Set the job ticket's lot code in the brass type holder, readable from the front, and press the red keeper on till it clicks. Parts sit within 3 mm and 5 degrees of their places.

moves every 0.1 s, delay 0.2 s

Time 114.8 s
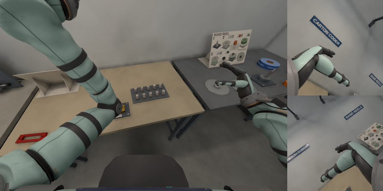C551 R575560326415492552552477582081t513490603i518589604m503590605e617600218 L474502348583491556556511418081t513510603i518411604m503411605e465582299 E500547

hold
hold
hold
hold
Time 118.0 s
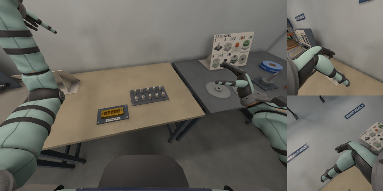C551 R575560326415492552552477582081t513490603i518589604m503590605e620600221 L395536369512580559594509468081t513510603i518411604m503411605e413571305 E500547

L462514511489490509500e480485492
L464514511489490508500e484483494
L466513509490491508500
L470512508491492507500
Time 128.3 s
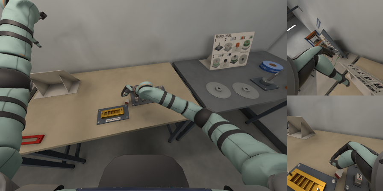C551 R465620346432572486480500598000t513535603i514544603m505537554e567597296 L356553379471594519595531494081t513510603i518411604m503411605e402551302 E500547

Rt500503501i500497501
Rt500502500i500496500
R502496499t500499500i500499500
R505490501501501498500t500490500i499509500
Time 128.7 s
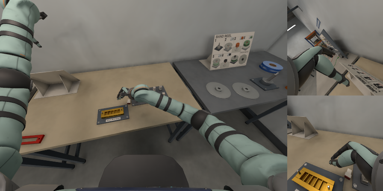C551 R462620344432572486480500598000t512534605i514546606m505537562e563599295 L357553379471594519595531494081t513510603i518411604m503411605e402551302 E500547

R511488504502501495500t500480500i499520500
R519491508503502492500t500477500i499523499
R526494512503503489500
R530497515504504488500
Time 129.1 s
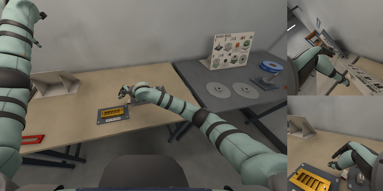C551 R465617345436576488481499598013t512521605i513557606m505537562e565597296 L356553379471594519595531494081t513510603i518411604m503411605e402551302 E500547

R527502513504503489500
R520509509503502491500
R512513505502501494500
R505515502
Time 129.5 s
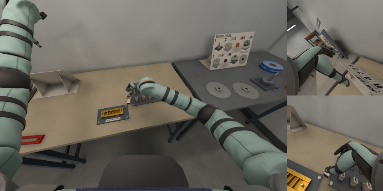C551 R477618351449586495485497599031t512509605i512569605m505537562e569593299 L356553379471594519595531494081t513510603i518411604m503411605e402551302 E500547

R502515499
R501514498
R501512499
R501510499
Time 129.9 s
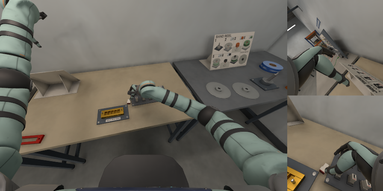C551 R479625353452588497486496599032t512509605i512569605m505537562e570595297 L356553379471594519595531494081t513510603i518411604m503411605e402551302 E500547

R501509498
R501507499
R501504499
hold
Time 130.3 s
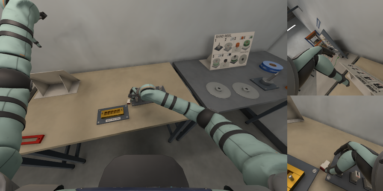C551 R479630353452588497486496599032t512509605i512569605m505537562e570597296 L356553379471594519595531494081t513510603i518411604m503411605e402551302 E500547

hold
hold
R499504499498504499500
R497510498497507499500
R495513497497507499500e487503499
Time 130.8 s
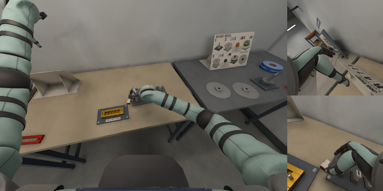C551 R479631353452588497486496599032t512509605i512569605m505537562e569598295 L356553379471594519595531494081t513510603i518411604m503411605e402551302 E500547

R495514498497506498500e487502499
R496511498498504499500
R498509498499502500500
R498507499500501500500
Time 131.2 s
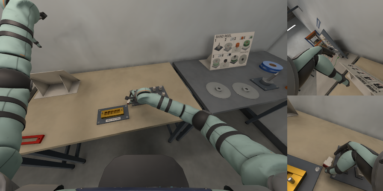C551 R477637352454589497496501600032t512509605i512569605m505537562e564600295 L356553379471594519595531494081t513510603i518411604m503411605e402551302 E500547

R498506499
hold
hold
R501499499
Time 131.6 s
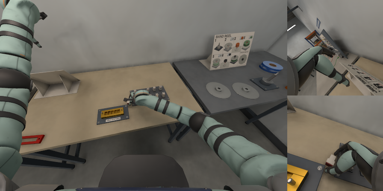C551 R475641352454589497498502600032t512509605i512569605m505537562e562601293 L356553379471594519595531494081t513510603i518411604m503411605e402551302 E500547

hold
Rt500503500i500497500
Rt500505500i500495500
Ri500495500
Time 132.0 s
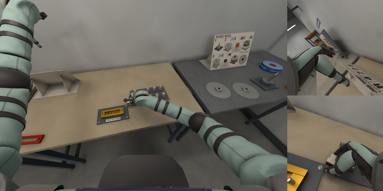C551 R475642352454589497498502600032t512509605i512569605m505537562e562602293 L356553379471594519595531494081t513510603i518411604m503411605e402551302 E500547

Rt500504500i500495500
Rt500504500i500495500
Rt500504500i500495500
Rt500505500i500495500
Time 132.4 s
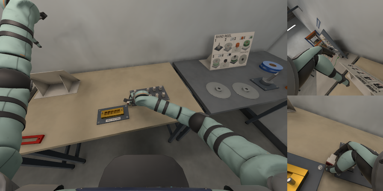C551 R475642352454589497498502600025t512513605i512565605m505537562e562602293 L356553379471594519595531494081t513510603i518411604m503411605e402551302 E500547

Rt500502499i500498499
Rt501506499i501494499m500500499
Rt501510498i502490498m500500497
R501496499t501511498i502489498
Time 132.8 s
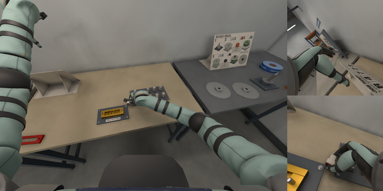C551 R475642352454589497498502600021t512515605i512561605m505537562e562602293 L356553379471594519595531494081t513510603i518411604m503411605e402551302 E500547

R501488499t501512498i501489498m500500497
R501477498m500500497
R501464498
R502454499m500500497e502484513
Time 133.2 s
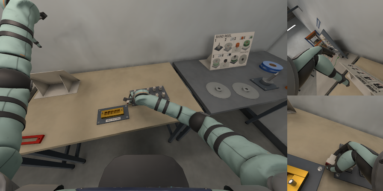C551 R475639352454589497498502600019t513517604i513560605m505537559e562601294 L356553379471594519595531494081t513510603i518411604m503411605e402551302 E500547

R503456496500502500500e503485512
R505464491500505500500e502491506
R510475485500510500500m500500498
R514486477500514501500
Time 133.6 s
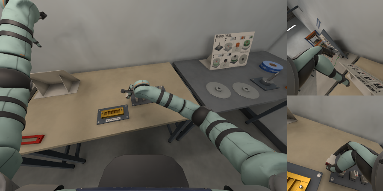C551 R476623351454589498499502600019t513517605i513560605m506537556e564596298 L356553379471594519595531494081t513510603i518411604m503411605e402551302 E500547

R517494473501517501500
R519498471501518501500m500501498
R519500470501519501500
R518500471501519500500
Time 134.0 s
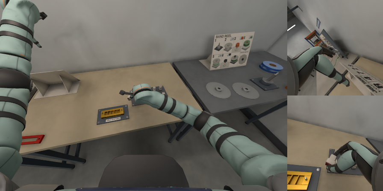C551 R482616342453588510522501598019t513517605i513560605m506537554e565600294 L356553379471594519595531494081t513510603i518411604m503411605e402551302 E500547

R517501471500519500500e486526472
R516502472500519501500
R514507477501516500500
R511513482501511500500
